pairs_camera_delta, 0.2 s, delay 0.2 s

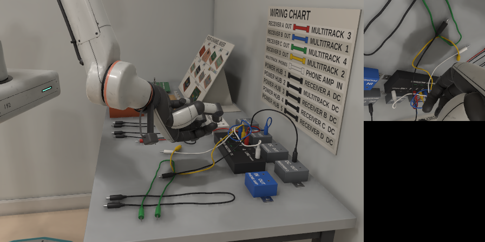R 89 -1 797, 95 -6 31, -24 49 84, 4, tips 24 48 154, 26 85 157, 8 62 105, -14 57 94, -30 56 84. Base. Camera 422, 0 -94 -34

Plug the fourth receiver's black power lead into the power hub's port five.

position x=-13 y=+0 z=+1 rotation rx=-12.9 ry=-12.5 rz=-20.4 grip=-1 thumb thumb_x=+0 thumb_y=+0 thumb_z=+0 index index_x=+0 index_y=+0 index_z=+0 middle middle_x=+0 middle_y=+0 middle_z=+0 ring ring_x=+0 ring_y=+0 ring_z=+0 little little_x=+0 little_y=+0 little_z=+0 | base forward=+0 left=+0 turn_left=+0.0
